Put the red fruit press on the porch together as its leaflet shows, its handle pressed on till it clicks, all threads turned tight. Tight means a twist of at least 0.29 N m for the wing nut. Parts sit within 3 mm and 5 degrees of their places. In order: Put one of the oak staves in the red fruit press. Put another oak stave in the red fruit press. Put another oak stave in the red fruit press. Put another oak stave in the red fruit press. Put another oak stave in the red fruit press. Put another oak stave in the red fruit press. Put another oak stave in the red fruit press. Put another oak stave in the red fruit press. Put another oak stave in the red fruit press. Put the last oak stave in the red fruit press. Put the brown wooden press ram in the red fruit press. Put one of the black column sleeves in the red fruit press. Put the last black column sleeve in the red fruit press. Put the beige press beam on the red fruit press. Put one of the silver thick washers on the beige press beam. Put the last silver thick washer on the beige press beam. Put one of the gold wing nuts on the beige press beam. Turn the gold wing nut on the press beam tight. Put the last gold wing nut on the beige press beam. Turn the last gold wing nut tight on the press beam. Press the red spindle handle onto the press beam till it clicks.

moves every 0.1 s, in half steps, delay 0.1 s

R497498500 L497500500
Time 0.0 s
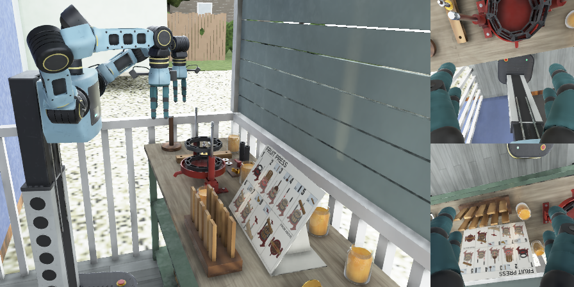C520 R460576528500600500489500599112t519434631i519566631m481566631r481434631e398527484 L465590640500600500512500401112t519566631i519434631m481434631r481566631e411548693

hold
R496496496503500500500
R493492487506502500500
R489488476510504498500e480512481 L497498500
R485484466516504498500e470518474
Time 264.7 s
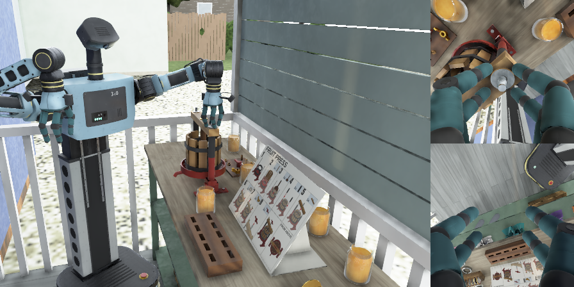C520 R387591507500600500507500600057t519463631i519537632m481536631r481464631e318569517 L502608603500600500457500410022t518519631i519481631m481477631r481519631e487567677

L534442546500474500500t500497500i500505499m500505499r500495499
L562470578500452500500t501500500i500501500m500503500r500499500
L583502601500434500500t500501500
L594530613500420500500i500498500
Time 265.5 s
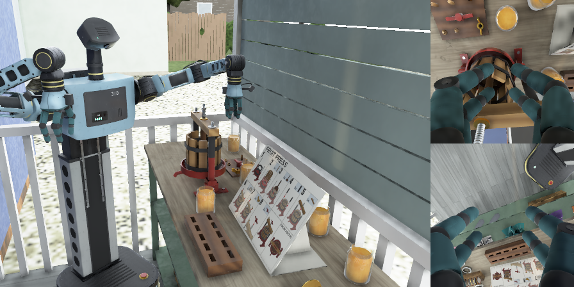C520 R387591507500600500507500600057t519463631i519537632m481536631r481464631e318569517 L527609633499600499534499406020t518518631i519482631m481482631r481517631e484572694

L575562590501404499500
L572570587501404499500
L569578584503402500500
L563590579503402500500
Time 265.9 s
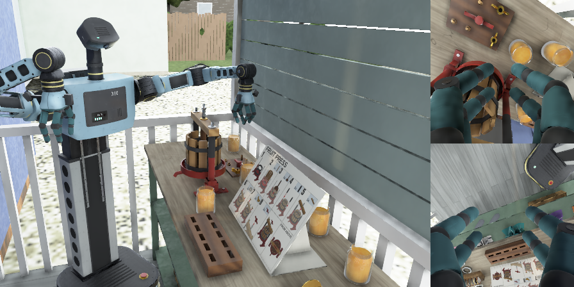C520 R387591507500600500507500600057t519463631i519537632m481536631r481464631e318569517 L540621648499600499580500441020t518518631i519482631m481482631r481518631e483578698

L559600572503404497500
L553616566503404497500
L547628561503406497500
L537636548501414499500e509520481
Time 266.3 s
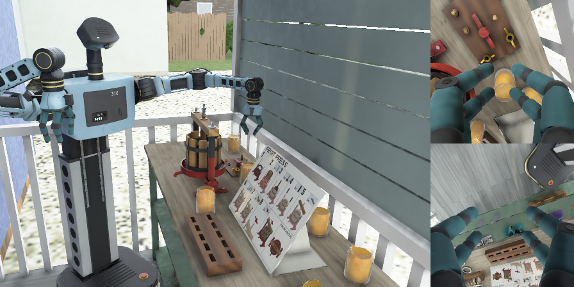C520 R387591507500600500507500600057t519463631i519537632m481536631r481464631e318569517 L550640660499600500600501494020t518518631i519482631m481482631r481518631e484582698

L526638536500424497500
L515620522501442496500
L507596513501458496500
L502558504500476497500
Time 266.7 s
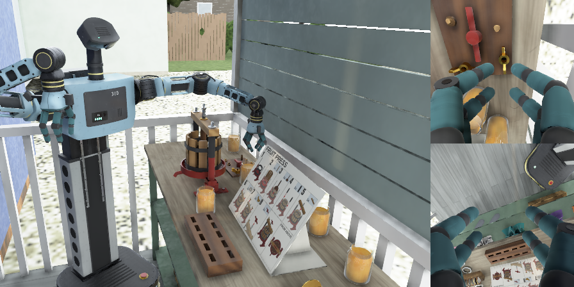C520 R387591507500600500507500600057t519463631i519537632m481536631r481464631e318569517 L554662665499600500595501532020t518518631i519482631m481482631r481518631e486586694

L499528501
hold
hold
hold
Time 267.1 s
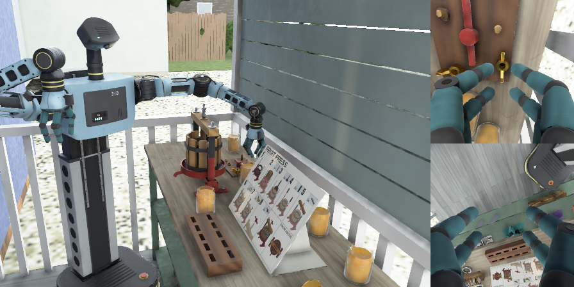C520 R387591507500600500507500600057t519463631i519537632m481536631r481464631e318569517 L554665665500600500593500537020t518518631i519482631m481482631r481518631e486587693

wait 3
L497498500
hold
hold
L497518497
L500540494501502499500
L500554494
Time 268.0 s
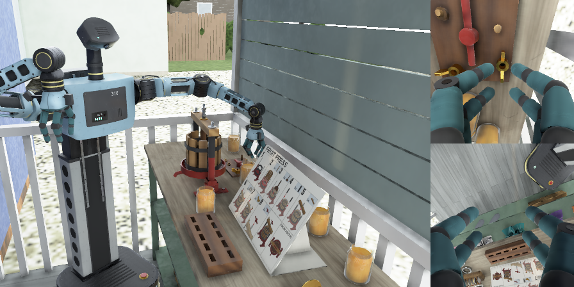C520 R387591507500600500507500600057t519463631i519537632m481536631r481464631e318569517 L554668664500600500593500537020t518518631i519482631m481482631r481518631e487588692

L498556496
L499550499
L497542500
L499526501
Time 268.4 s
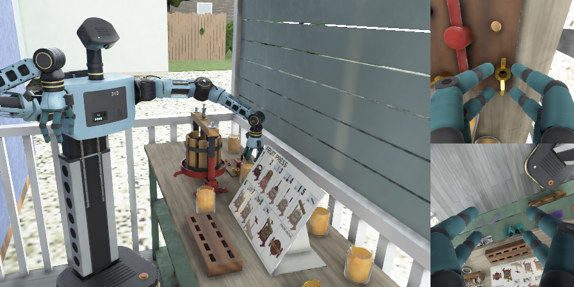C520 R387591507500600500507500600057t519463631i519537632m481536631r481464631e318569517 L554677664500600501593500536020t518518631i519482631m481482631r481518631e488591689

L496512502
hold
hold
hold
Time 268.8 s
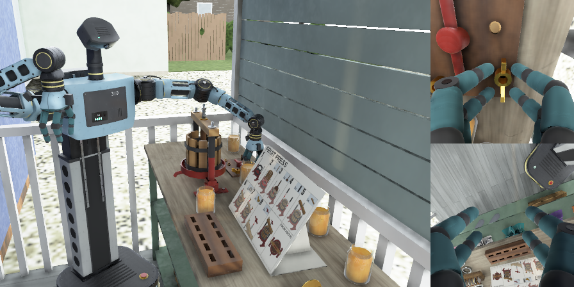C520 R387591507500600500507500600057t519463631i519537632m481536631r481464631e318569517 L554679664500600500593500536020t518518631i519482631m481482631r481518631e488592688

Lt500495500i500504500m500505500r500496500
hold
Li500504500m500505500r500496500
Lt500495500i500504500m500505500r500496500
Lt500495500i500504500m500505500r500496500
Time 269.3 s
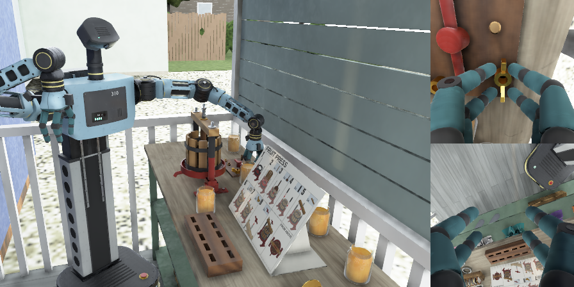C520 R387591507500600500507500600057t519463631i519537632m481536631r481464631e318569517 L554679664500600500593500536012t518514631i519486631m481487631r481514631e488592688

Lt500495500i500504500m500505500r500496500
Lt500495500i500504500m500505500r500496500
Lt500495500i500504500m500505500r500496500
Lt500497499i500504499m500505498r500496499
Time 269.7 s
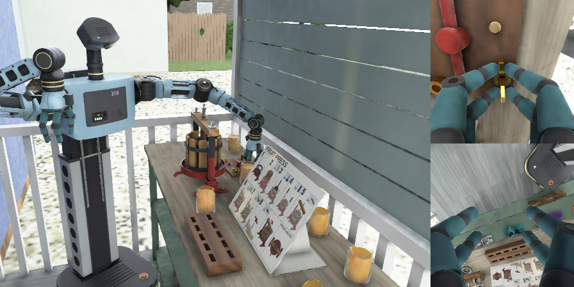C520 R387591507500600500507500600057t519463631i519537632m481536631r481464631e318569517 L554679664500600500593500536003t518509631i519489631m481491632r481511631e488592688

L497500500t500492496i500513494m500513493r500487494
Lt500487492i500521488m500521487r500479488
Lt500485492i500523487m500523487r500477487
Lt500486492m500522487
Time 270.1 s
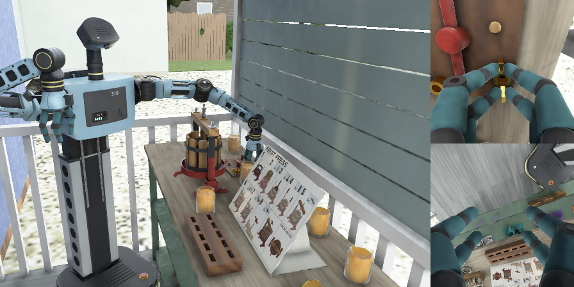C520 R387591507500600500507500600057t519463631i519537632m481536631r481464631e318569517 L554680664500600500593500536000t518507630i519491630m481493631r481509631e488593688

hold
hold
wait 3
L499474501
L497446500500504500500
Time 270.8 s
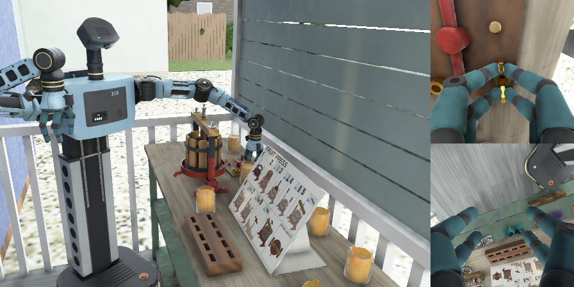C520 R387591507500600500507500600057t519463631i519537632m481536631r481464631e318569517 L554679664500600500593500536000t518507630i519491630m481493631r481509630e488592688

L496408499500514500500
L491382497500526500500
L486358495500544500500
L476346491499558501500
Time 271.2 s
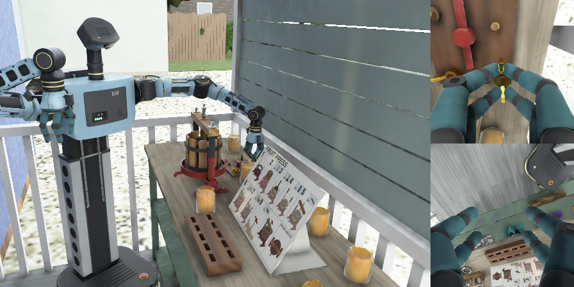C520 R387591507500600500507500600057t519463631i519537632m481536631r481464631e318569517 L554664664501600500596499527000t518507630i519491630m481493631r481509630e485586695

L463342484501570501500
L451344479501578501500
L440348471501586501500
L428354465500590503500e488476516
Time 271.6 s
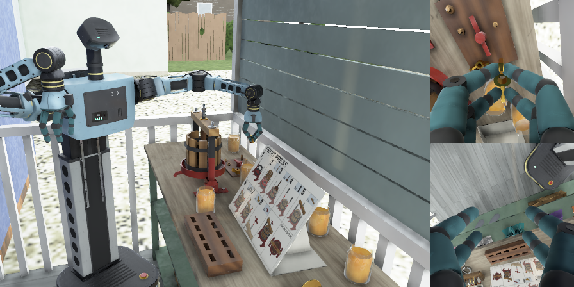C520 R387591507500600500507500600057t519463631i519537632m481536631r481464631e318569517 L548637661501600500599499485000t518507630i519491630m481493631r481509630e481582702

L415362461500594503500e486474515
L405370457501596501500
L394380452501598501500
L387388448503598503500
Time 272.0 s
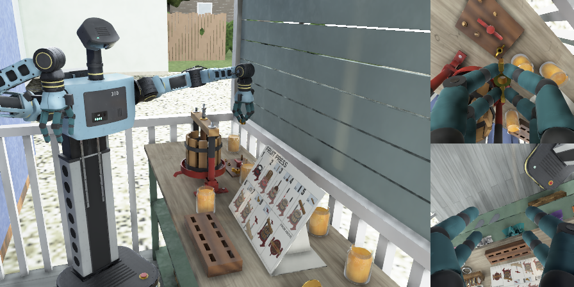C520 R387591507500600500507500600057t519463631i519537632m481536631r481464631e319569517 L536616654502600499580498440000t518507630i519491630m481493631r481509630e479580704

L378398445502596504500
L375406443502594504500e500462489
L370414440500588503500e495448487
L367422440500582503500e494436480
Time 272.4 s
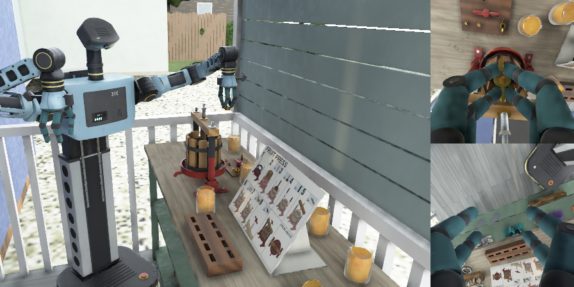C520 R387591507500600500507500600057t519463631i519537632m481536631r481464631e319569517 L513596643502600500528499404000t518507630i519491630m481493631r481509630e479573703

L364432440500572503500t500487494
L372446443502562504500
L397478455502546504500
L428506468500532503500
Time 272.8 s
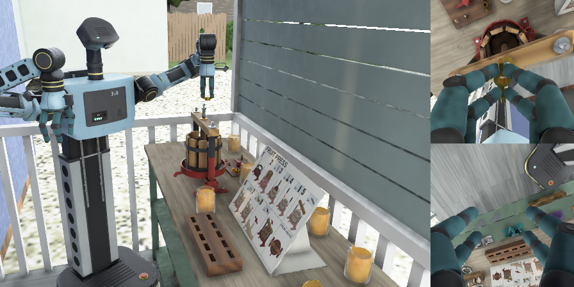C520 R387591507500600500507500600057t519463631i519537632m481536631r481464631e319569517 L491584633502600500486500401000t518507630i519491630m481493631r481509630e478564699

L460516484
L483510495499508504500
hold
L496500502
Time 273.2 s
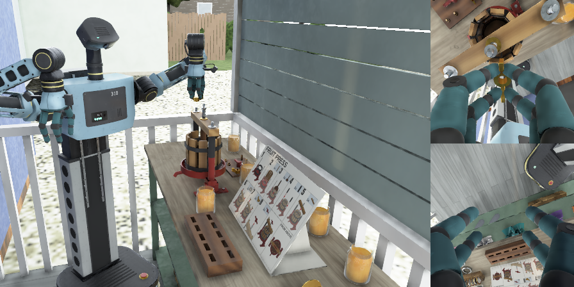C520 R387591507500600500507500600057t519463631i519537632m481536631r481464631e318569517 L484586630501600500476500403000t518507630i519491630m481493631r481509630e478564699

hold
B499500501
B495503511
B487507528
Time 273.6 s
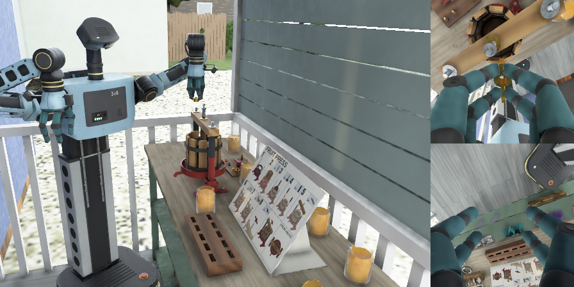C520 R387591507500600500507500600057t519463631i519537632m481536631r481464631e319569517 L484586630500600500476500403000t518507630i519491630m481493631r481509630e478564699

B479511544
B474513552
B476513549
B482509537
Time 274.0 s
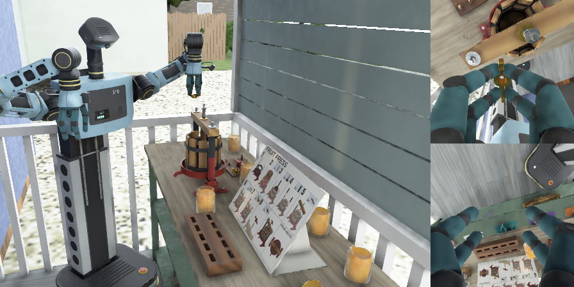C520 R398591518500600500496500600057t519463631i519537632m481536631r481464631e329569520 L480586650500600500487500401000t518507630i519491630m481493631r481509630e467564719

B491504518
hold
hold
hold
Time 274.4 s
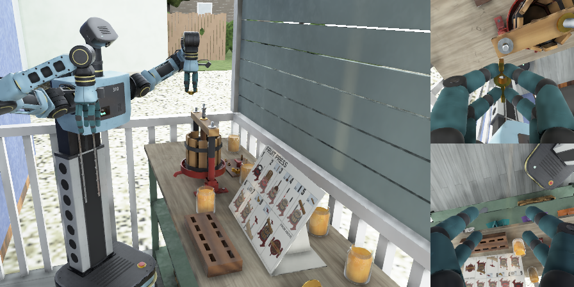C520 R404591525500600500489500599057t519463631i519537632m481536631r481464631e335569523 L477586663500600500494500400000t518507630i519491630m481493631r481509630e459564730

hold
hold
hold
hold
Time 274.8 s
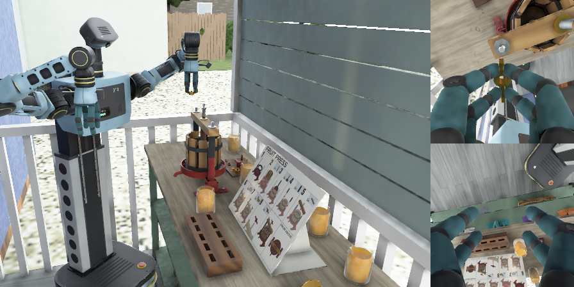C520 R404591525500600500489500599057t519463631i519537632m481536631r481464631e334569523 L477586663500600500494500400000t518507630i519491630m481493631r481509630e459564730

hold
L507512498500502500500
L514528500500506500500
L523546499500510500500
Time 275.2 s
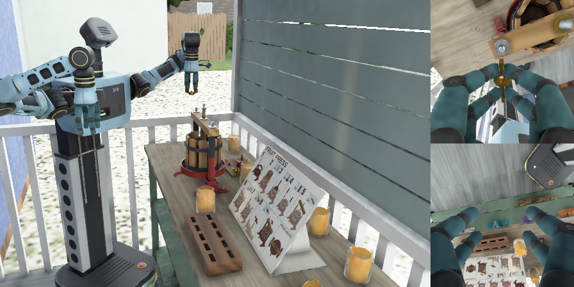C520 R404591525500600500489500599057t519463631i519537632m481536631r481464631e335569523 L477587663500600500493500400000t518507630i519491630m481493631r481509630e459564730

L525554499500510500500
L523554499500508500500
L514544500499506499500
L506526500
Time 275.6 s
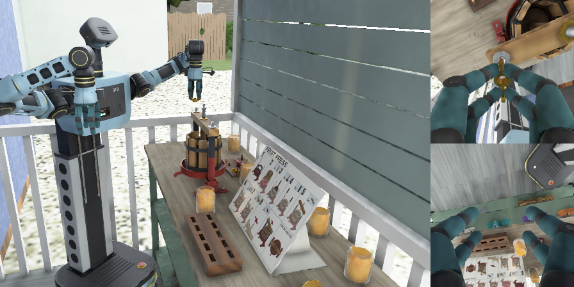C520 R404591525500600500489500599057t519463631i519537632m481536631r481464631e335569523 L482597662499600500488500401000t518507630i519491630m481493631r481509630e460568731

hold
L499502501
hold
hold
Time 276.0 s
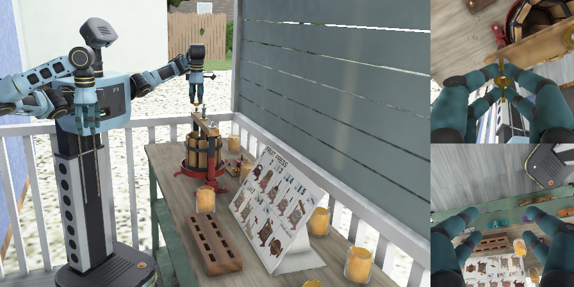C520 R404591525500600500489500599057t519463631i519537632m481536631r481464631e335569523 L483599662500600500487500401000t518507630i519491630m481493631r481509630e460569731

hold
hold
L497498503
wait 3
L497502503
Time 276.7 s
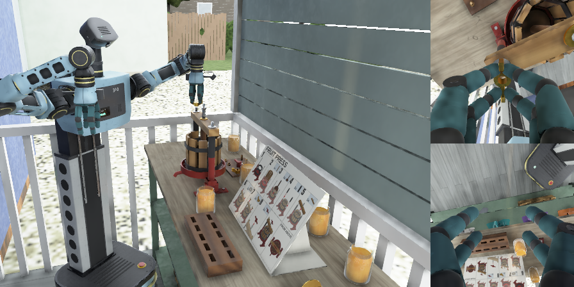C520 R404591525500600500489500599057t519463631i519537632m481536631r481464631e335569523 L483599662500600500487500401000t518507630i519491630m481493631r481509630e460569731

L496506504
L496510504
L497514503
L499520501
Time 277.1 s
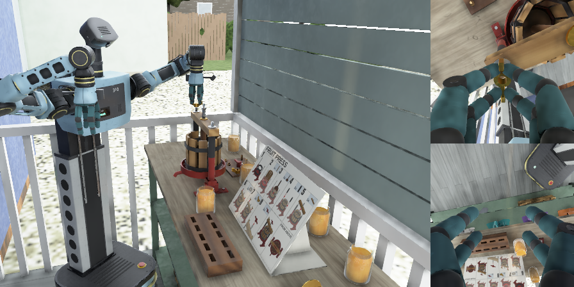C520 R404591525500600500489500599057t519463631i519537632m481536631r481464631e335569523 L483601663500600500487499401000t518507630i519491630m481493631r481509630e460570732

L499524501
L499520501500504500500
L497512500500514500500t500488494r500477487
L499504501500530500500
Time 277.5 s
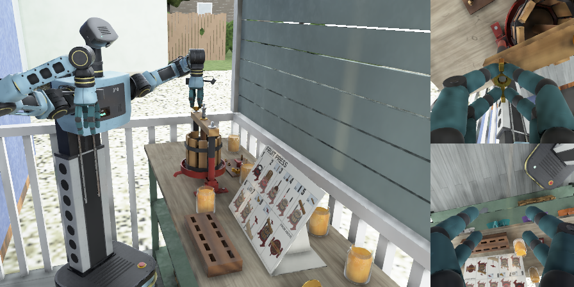C520 R404591525500600500489500599057t519463631i519537632m481536631r481464631e335569523 L483604663500600500484500401000t518507630i519491630m481493631r481509630e460572733

L499504501500546500500
L499504501500562500500
L497504503500572500500e497498503
L497502503500576500500
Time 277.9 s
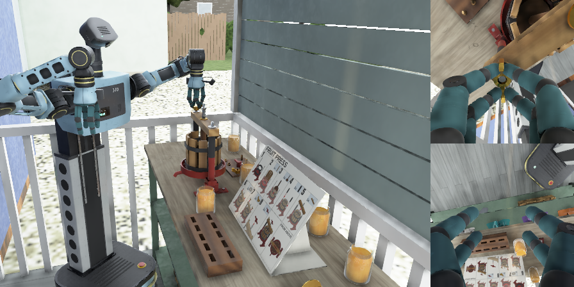C520 R404591525500600500489500599057t519463631i519537632m481536631r481464631e335569523 L483604663500600500453500412000t518507630i519491630m481493631r481509630e460572732

L497500503500574500500
L497500503500562500500
L497498503500546500500
R497498503 L497498503500528500500
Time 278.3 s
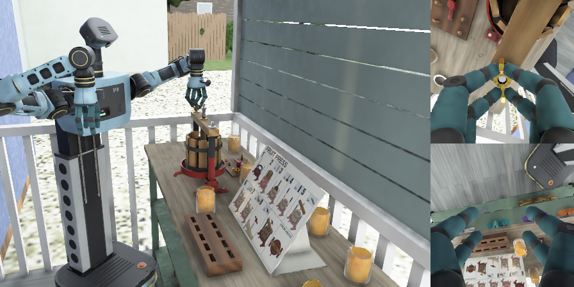C520 R404591525500600500489500599057t519463631i519537632m481536631r481464631e335569523 L483604663500600500425500434000t518507630i519491630m481493631r481509630e460572732

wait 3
Lt500491496i500517492m500516492r500482491
Lt500497499i500506498m500506498r500494498
Lt500501500i500499500m500499500r500501500
Lt500503500i500497500m500497500r500503500
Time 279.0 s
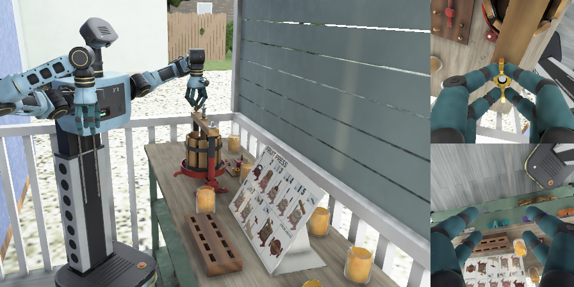C520 R404591525500600500489500599057t519463631i519537632m481536631r481464631e334569523 L483604663500600500420500440002t519508631i519490631m481492631r481510631e460572732

Lt500505500i500495500m500495500r500505500
Lt500509500i500491500m500490500r500508500
Li500493500r500506500
Li500496500m500494500
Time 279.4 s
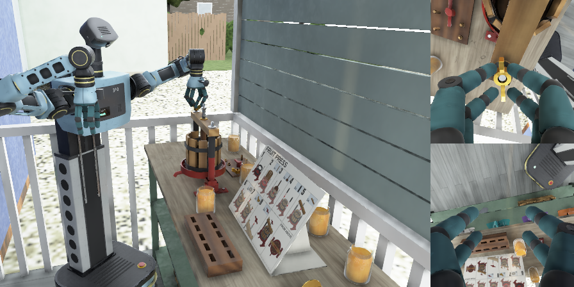C520 R404591525500600500489500599057t519463631i519537632m481536631r481464631e334569523 L482604663500600500420500440015t519515631i519484631m481486631r481516631e460572732

L499496501m500498500r500501500
L499476504
L500458511
L502460530
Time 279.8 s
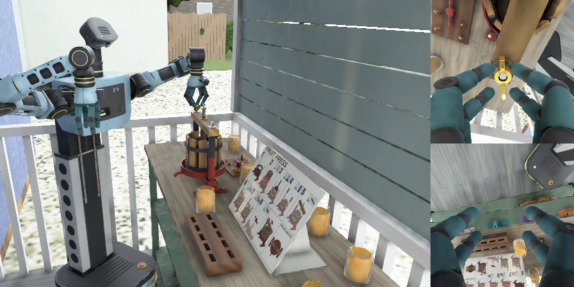C520 R404591525500600500489500599057t519463631i519537632m481536631r481464631e335569523 L483601664500600500420500440020t519518631i519482631m481482631r481518631e460571732

L504476545
L503490541
hold
hold
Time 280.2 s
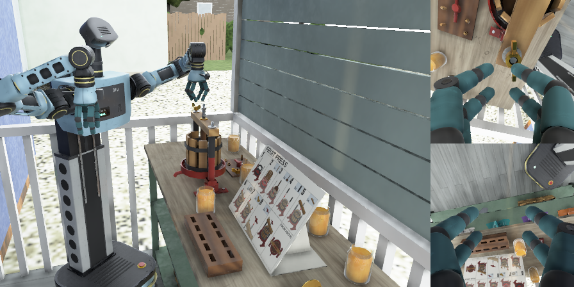C520 R404591525500600500489500599057t519463631i519537632m481536631r481464631e335569523 L483598670500600500420500440020t519518631i519482631m481482631r481518631e458574735

L499500501
hold
Lt500499500
Lt500491501i500501503m500502502r500498502
